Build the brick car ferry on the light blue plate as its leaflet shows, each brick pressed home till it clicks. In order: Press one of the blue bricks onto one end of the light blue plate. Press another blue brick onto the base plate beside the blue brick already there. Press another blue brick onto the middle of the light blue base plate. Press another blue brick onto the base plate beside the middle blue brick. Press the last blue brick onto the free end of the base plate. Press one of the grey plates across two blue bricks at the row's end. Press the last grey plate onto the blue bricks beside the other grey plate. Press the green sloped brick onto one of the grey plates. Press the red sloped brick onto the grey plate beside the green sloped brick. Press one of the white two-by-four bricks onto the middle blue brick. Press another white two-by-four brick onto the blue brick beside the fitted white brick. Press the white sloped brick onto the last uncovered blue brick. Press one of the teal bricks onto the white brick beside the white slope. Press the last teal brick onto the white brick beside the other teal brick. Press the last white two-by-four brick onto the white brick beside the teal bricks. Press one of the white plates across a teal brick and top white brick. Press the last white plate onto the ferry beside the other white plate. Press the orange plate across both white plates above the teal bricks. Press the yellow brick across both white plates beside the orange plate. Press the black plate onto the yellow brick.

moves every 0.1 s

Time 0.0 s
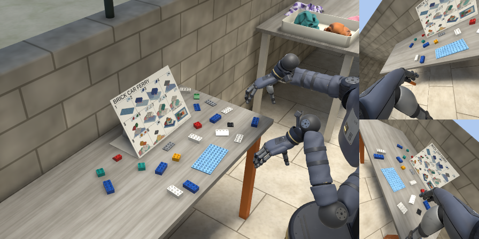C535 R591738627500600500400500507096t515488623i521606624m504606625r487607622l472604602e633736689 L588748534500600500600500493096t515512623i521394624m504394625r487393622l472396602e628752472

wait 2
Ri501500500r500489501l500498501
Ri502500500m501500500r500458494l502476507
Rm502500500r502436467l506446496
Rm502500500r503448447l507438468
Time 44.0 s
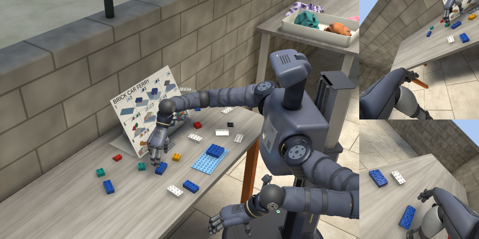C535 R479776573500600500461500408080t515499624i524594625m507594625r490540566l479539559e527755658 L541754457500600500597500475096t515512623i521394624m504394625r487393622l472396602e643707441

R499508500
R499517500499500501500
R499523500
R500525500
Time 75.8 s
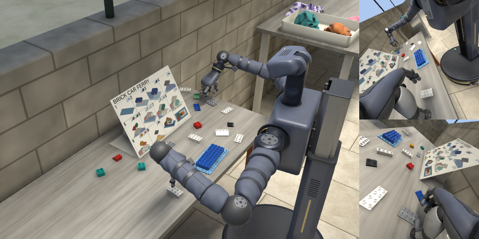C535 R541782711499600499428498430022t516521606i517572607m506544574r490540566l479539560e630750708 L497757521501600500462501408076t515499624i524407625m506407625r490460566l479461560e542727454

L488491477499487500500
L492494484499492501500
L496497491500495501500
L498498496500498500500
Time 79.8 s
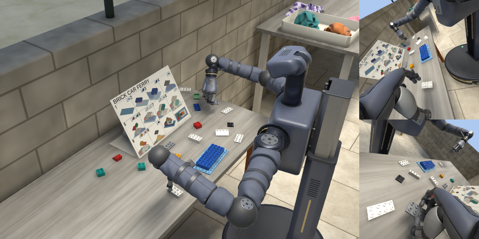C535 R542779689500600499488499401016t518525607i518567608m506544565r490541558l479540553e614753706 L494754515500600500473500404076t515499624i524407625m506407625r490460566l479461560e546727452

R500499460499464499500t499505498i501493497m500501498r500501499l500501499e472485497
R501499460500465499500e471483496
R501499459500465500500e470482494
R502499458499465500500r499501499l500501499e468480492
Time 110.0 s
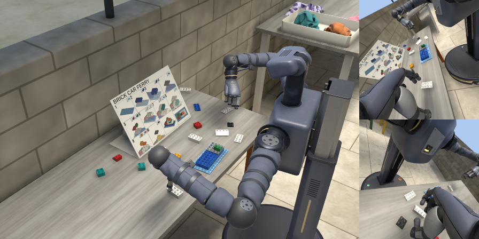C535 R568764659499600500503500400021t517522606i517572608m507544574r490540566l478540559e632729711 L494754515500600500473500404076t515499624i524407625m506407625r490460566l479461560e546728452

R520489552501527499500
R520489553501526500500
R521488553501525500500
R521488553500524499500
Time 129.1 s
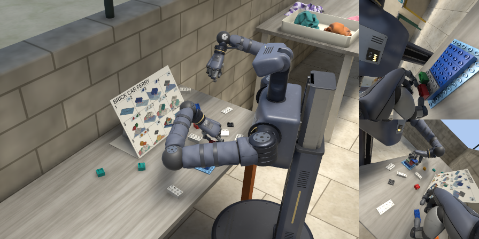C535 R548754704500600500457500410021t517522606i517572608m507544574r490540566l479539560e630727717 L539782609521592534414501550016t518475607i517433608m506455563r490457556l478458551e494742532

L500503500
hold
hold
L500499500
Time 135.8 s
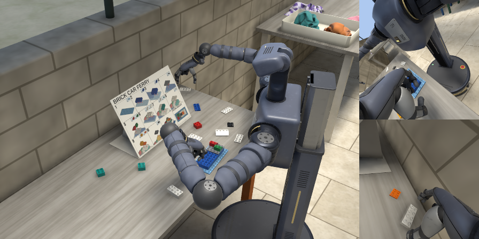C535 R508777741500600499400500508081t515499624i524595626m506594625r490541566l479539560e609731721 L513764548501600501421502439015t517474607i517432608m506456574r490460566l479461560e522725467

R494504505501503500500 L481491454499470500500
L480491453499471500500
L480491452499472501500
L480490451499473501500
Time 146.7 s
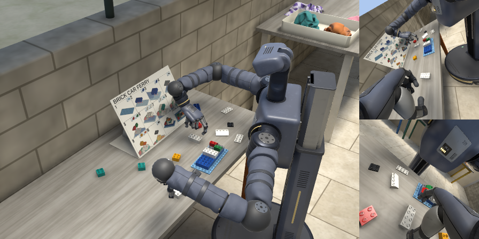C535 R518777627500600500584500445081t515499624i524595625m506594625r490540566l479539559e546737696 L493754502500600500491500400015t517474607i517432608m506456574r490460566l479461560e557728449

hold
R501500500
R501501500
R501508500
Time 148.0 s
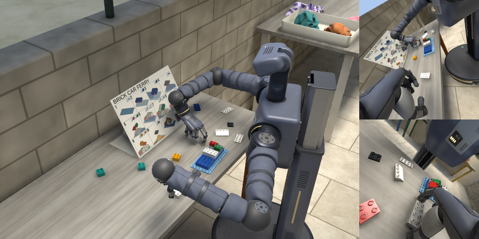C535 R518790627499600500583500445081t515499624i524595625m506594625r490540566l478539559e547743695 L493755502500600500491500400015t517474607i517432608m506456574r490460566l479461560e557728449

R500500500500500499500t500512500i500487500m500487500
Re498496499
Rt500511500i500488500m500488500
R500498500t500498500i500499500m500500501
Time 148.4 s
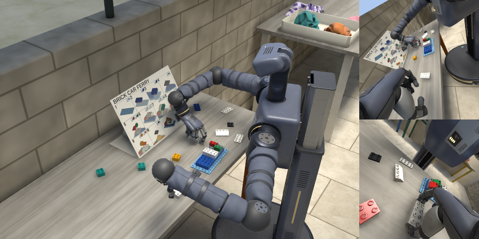C535 R518790627501600500583499445061t515508624i524584625m506584625r490540566l478539559e547742695 L493755502500600500491500400015t517474607i517432608m506456574r490460566l479461560e557729449

R500495500t501516499i499493500m500493499r500500499l501501499
R500487500t502535494i499485498m499486496r500500497l501501497
R501478498500500501500t504549486i498477496m499478493
R504468488t504547487r500500497
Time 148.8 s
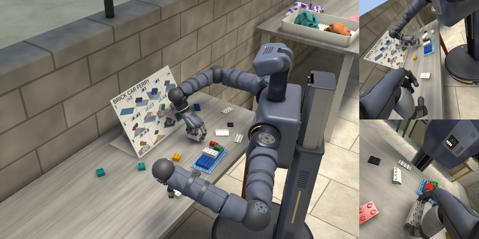C535 R518784626500600500583500445058t515510624i524582625m506582625r490540564l479540557e547740696 L493755502500600500491500400015t517474607i517432608m506456574r490460566l479461560e557729449

R507463475500499500500t504548485i498474495m499475493r500500497l500500498
R511470459l500500498e479485477
R515480446500498499500r500500497l500500498e475488469
R517490441t504547486m500476493r500500497l500501498e474493463
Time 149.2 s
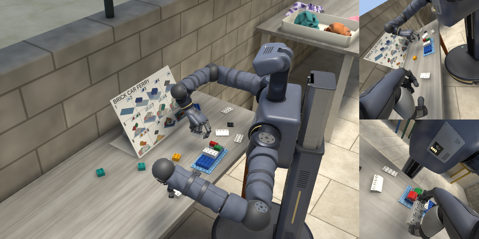C535 R523771609500600500585500447057t515510625i523582625m506582625r490540561l479540555e538734686 L493754502500600500491500400015t517474607i517432608m506456574r490460566l479461560e557728449

R517497441500499500500t504545487i498475495l500501498
R515504449500499500500t503542489i499477496m500478494r500501497l500501498
R512510460t503540490i499478496m499480495l500501498
R507514477t502538491i499480497
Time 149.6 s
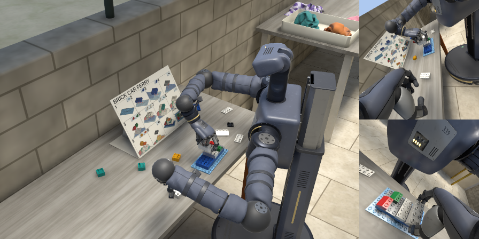C535 R529773587500600501585500448057t515510625i524582625m507582625r490541557l478541552e529735670 L493755501500600500491501400015t517474607i517432608m506456574r490460566l479461560e557729449

R502514492t502536492m499481496r499501499l500501499
R500509499499500500500t502535492i498481497m500482496
R500503501r500502499
hold
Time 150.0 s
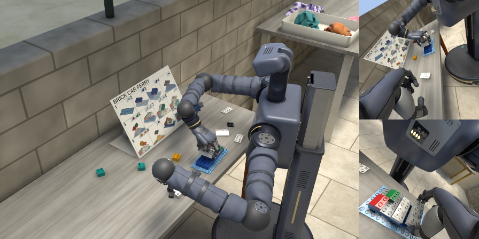C535 R530777585501600500585500448058t515510624i524582625m507582625r490542556l478542551e529737668 L493754502500600500491500400015t517474607i517432608m506456574r490460566l479461560e557729449

Rt503539491i498479497m499480495
R500501500t504542489i498477496m499478494
R501505501499500501500t504543489r499501500
R501509501e502503504
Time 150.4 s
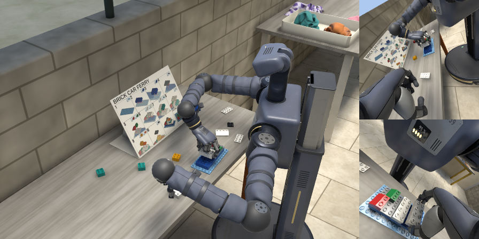C535 R530778585500600500585500448057t515510624i524582625m507582625r490543556l478542551e529738669 L493755502500600500491501400015t517474607i517432608m506456574r490460566l479461560e557729449

R501511501499500501500t504542489e502502504
R501511501
R501508501
R501504501
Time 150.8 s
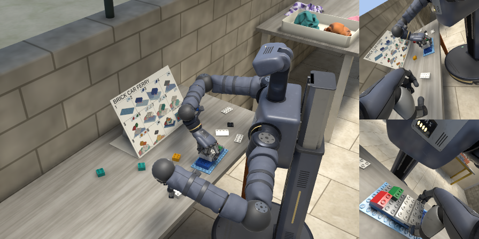C535 R530782585499600499585500448057t515510624i524582625m507582625r490543556l478542551e530739670 L493755502500600500491500400015t517474607i517432608m506456574r490460566l479461560e557728449

R500503501
R500504500
R500503500
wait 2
R500506500
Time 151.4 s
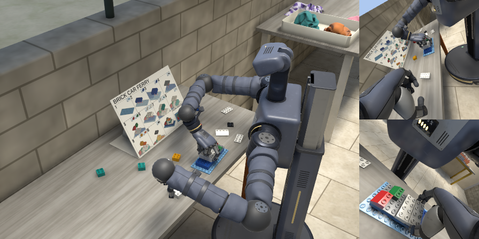C535 R530783585499600499585500448057t515510624i524582625m507582625r490543556l478542551e530740670 L493755502500600500491500400015t517474607i517432608m506456574r490460566l479461560e557728449

R500510500
R500513500
R500515500
R499513500
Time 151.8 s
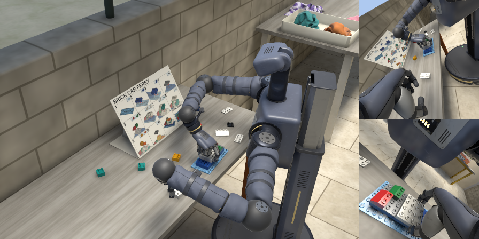C535 R531784585499600498585500448057t515509624i524581625m507581624r490543556l478542551e530741670 L494754502500600500491500400015t517474607i517432608m506456574r490460566l479461560e557728449

R499513501
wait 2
R500506500500500500500t501523497i499489499m499490498
R500501500t499500500i500500501m500499500
R500501500t500499500i500502500m500501500
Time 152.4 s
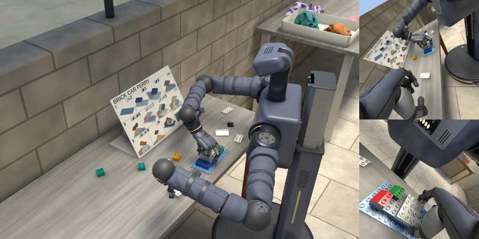C535 R531784585498600498585500448058t515508624i524581625m506581624r490543556l478542551e530741670 L494755502500600500491500400015t517474607i517432608m506456574r490460566l479461560e557728449

R500499500t500498500i500503500m500503500
R500490501500499500500t500497500i500503500m500503500
R501479503t500493500i500507500m500508501r500499502l500499501
R506475515500496500500t500491500i500511500m500512501r500498506l501498505e503484512
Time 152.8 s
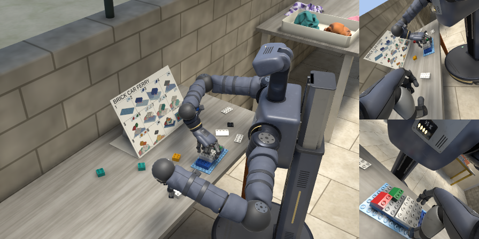C535 R531779586499600498586500449068t515503624i524586625m507586625r490543556l478542551e530739671 L493754502500600500491501400015t517474607i517432608m506456574r490460566l479461560e557728449

R511477530500492500500t500494500i500509500m500509501r500499504l500499503
R516485545500488500500t500498500r501497504l501498505
R520492554501484499500t500501500r500498504l501499504
R522496558501481499500r500499505e524498538
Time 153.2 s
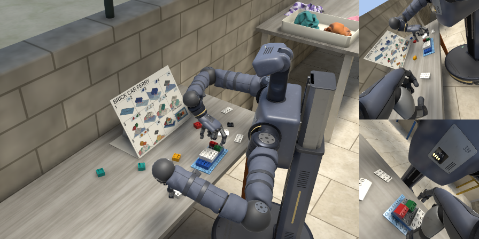C535 R538772604499600498594501465082t515498624i524595625m507595626r490540562l479539557e536736683 L493754502500600501491501400015t517474607i517432608m506456574r490460566l479461560e557728449

R522499558501480499500t500501500e526498536
R522502557502481499500l500500501e528500533
R521504554502483499500e531496533
R517508546501487500500e531490530
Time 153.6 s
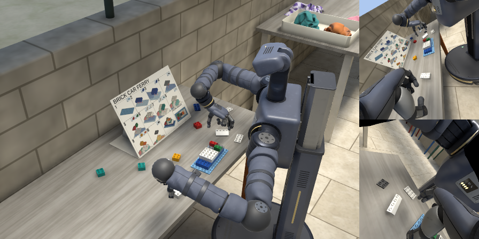C535 R547772628499600499600500492081t515499624i524595625m507595626r490540566l479539559e549734699 L493754502500600501491501400015t517474607i517432608m506456574r490460566l479461560e557728449

R513511536501491500500e527488524
R509512522501494499500e516489513
R504511511501497499500
R501507505
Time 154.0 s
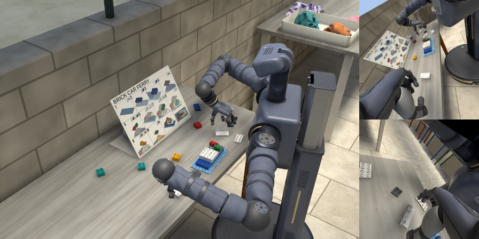C535 R552777639500600499600500502081t515499624i524595625m507595626r490540566l479539559e558731706 L493755502500600500491501400015t517474607i517432608m506456574r490460566l479461560e557729449

hold
hold
hold
R501508499
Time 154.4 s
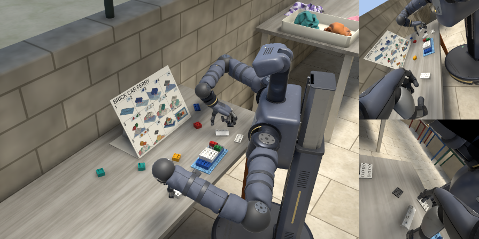C535 R552778640500600500600500502081t515499624i524595625m507595626r490540566l479539559e558731706 L493754502500600500491500400015t517474607i517432608m506456574r490460566l479461560e557729449

R501517499
R501523500
R501525500
R500520500501500500500
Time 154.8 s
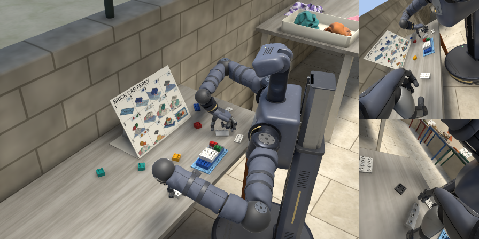C535 R552787640500600500600500502081t515499624i524595625m507595626r490540566l479539559e558736706 L493754502500600500491500400015t517474607i517432608m506456574r490460566l479461560e557729449

R500513500
R500506500
hold
hold
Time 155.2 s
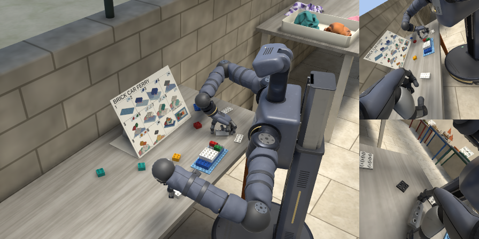C535 R552791640500600501600500502081t515499624i524595625m507595626r490540566l479539559e558738706 L493755502500600500491500400015t517474607i517432608m506456574r490460566l479461560e557729449

R500500500499500501500t500505500i500496500m500496500
Rt500513500i500488500m500488500
Rt500513500i500488500
Rt500512500i500488500m500488500
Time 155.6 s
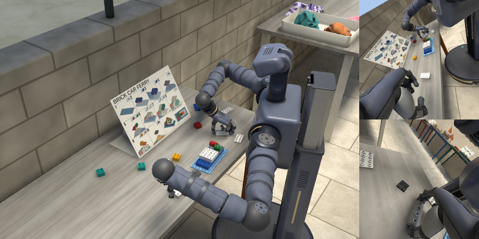C535 R552791640499600500600501502062t515508624i524585625m507585626r490540566l479539559e559738706 L493754502500600500491500400015t517474607i517432608m506456574r490460566l479461560e557729449

R500498500t500503500i500499500m500499499
R500496500t501521498i499492499m499492498r500500498l500500499
R500489500t503539492i498484498m499484496r500500497l501500497
R499481497t504547487i498477497m499478495e496487498
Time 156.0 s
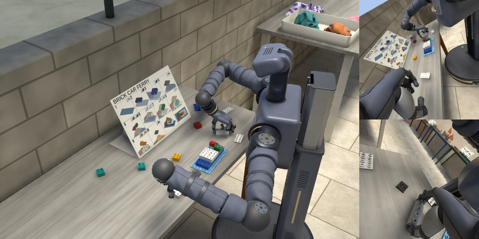C535 R552788640499600500600501502058t515511624i524584625m506584625r490540564l479539558e558737706 L493755502500600500491500400015t517474607i517432608m506456574r490460566l479461560e557729449

R493475486501503499500t504545487m500478494r500500497
R485474473501507499500t504547485i498473495m500475493r500500497l501500498
R477478460500511500500l500500498
R473483452499513500500r500500497l500500498e467489469
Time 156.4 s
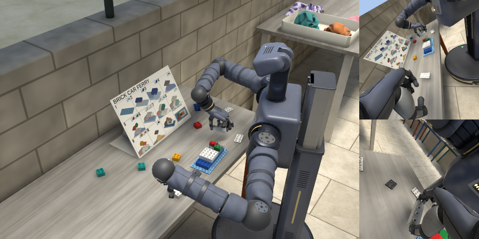C535 R547779631500600501600500495057t515512624i524584625m507584625r490540561l479539556e549732698 L493755502500600500491500400015t517474607i517432608m506456574r490460566l479461560e557728449

R473486449499515500500i498474495l500500498
R473488448500516501500t505545486i498475496m499476494r500501497l500501498
R473490447500516501500t505543487i498476496m499477494l500501498
R475492446499516500500t504541488i498477496r500501498e477495462
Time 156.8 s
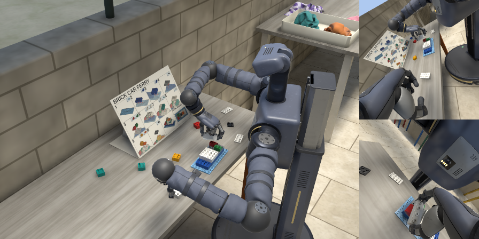C535 R533772605500600501595500469057t514512625i524583625m507584625r490541558l478540553e535729682 L493754502500600500491500400015t517474607i517432608m506456574r490460566l479461560e557729449

R480494445499515500500t504540489i498478497m499478495r500501498l500501499e480492461
R486498447499513501500m499479495l500501499
R492506456499510501500t504539490i498479497r500501499
R496513468499507501500m499480495r499502499l500501499
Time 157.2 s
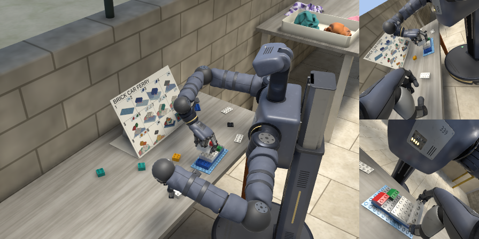C535 R527771583501600500587500451057t515511624i524583625m506584625r490542556l478541551e527727666 L493755501500600500491500400015t517474607i517432608m506456574r490460566l479461560e557728449

R499516483499504501500
R500514495
R500508500
hold
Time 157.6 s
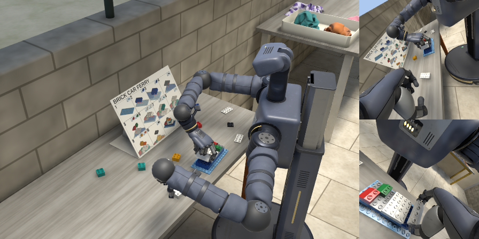C535 R526777578500600500586500448058t515511625i523583625m506584625r489543556l478542551e526731663 L493755502500600500491500400015t517474607i517432608m506456574r490460566l479461560e557728449

R500501500
Re500495501
hold
hold
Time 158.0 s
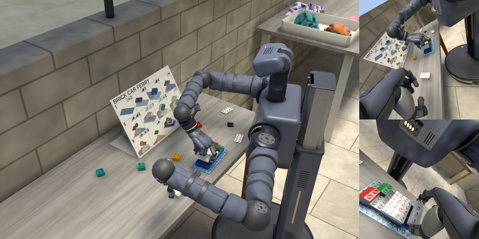C535 R526777578500600499586500448058t515511625i523583625m506584625r489543556l478542551e526729663 L493755502500600500491500400015t517474607i517432608m506456574r490460566l479461560e557729449

hold
hold
R500505501501500500500
R500510501502499500500
R500512501
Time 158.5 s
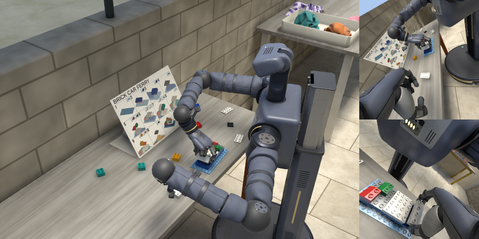C535 R526779579500600501586501449058t515511625i523583625m506584625r489543556l478542551e526730662 L493755502500600500491500400015t517474607i517432608m506456574r490460566l479461560e557729449

R501511501t502540489
R501508501
R501505501
R500504501
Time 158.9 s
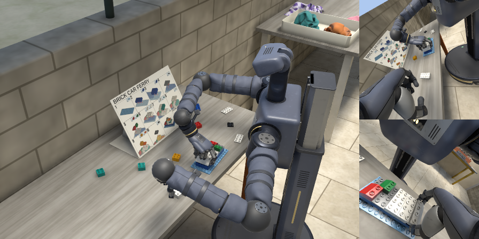C535 R526783579500600501586501449057t514511624i523583625m506584625r489543556l478542551e526733662 L493755502500600500491500400015t517474607i517432608m506456574r490460566l479461560e557729449

R500504501
R500503500
hold
hold
R500501501500501500500t504541489i499478497m500479495
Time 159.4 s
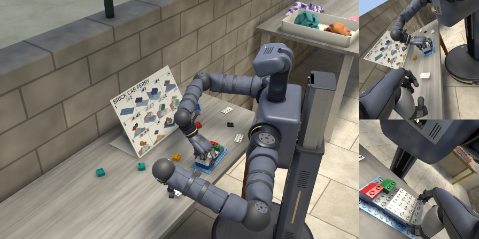C535 R526784579500600501586501449057t514511624i523583625m506584625r489543556l478542551e526733662 L493755502500600500491500400015t517474607i517432608m506456574r490460566l479461560e557729449

R500500501
R500501501500501500500
R500503501
R500506501
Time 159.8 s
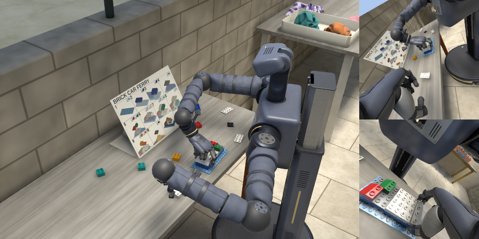C535 R526784579499600501585501448057t514511624i524583625m507584625r489543556l478542551e526733663 L493754502500600500491501400015t517474607i517432608m506456574r490460566l479461560e557729449

R500510501
R500513501
R500515501
R500513501
Rt504543488m499479495
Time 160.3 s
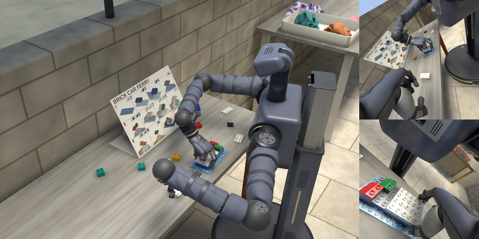C535 R526785579499600501585501447057t514511624i524583625m507583625r489543556l478542551e527734663 L494754502500600500491500400015t517474607i517432608m506456574r490460566l479461560e557729449

Rt504545487i498477497m499478495
hold
Rt505546486i498477496
Lt500502504i499496506m500500504
Lt500512513i500485514m499497521
Lt499526517i501471516m498475542
Lt500532512i506470509m499451544
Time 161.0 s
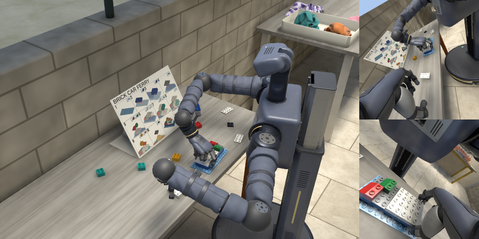C535 R526785579499600501585501448057t514511624i524582625m507583625r489543556l478542551e527734663 L494754502500600500491500400026t518481615i516422619m506456587r490460566l479461560e557729449

Lt500527504i505479502m501442529
Lt498514499i505491499m502463509
Lt498506499i503496500m501480501
hold
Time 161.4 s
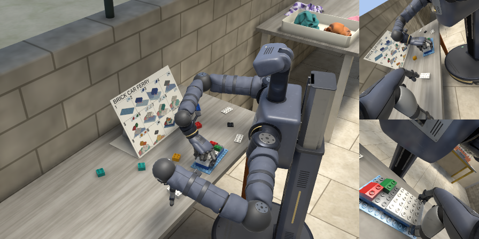C535 R526785579499600501585501448057t514511624i524582625m507583625r489543556l478542551e527734663 L494754502500600500491500400096t516511623i523394624m506398625r490460566l479461560e557729449

hold
hold
R500506501t503535493i498483498m499483497 L491503506500496500500t500496501i500505501m500504500
R500501501500500500500t501512499i499494500m500494499 L481505514500492500500t500488502i500512501m500512500
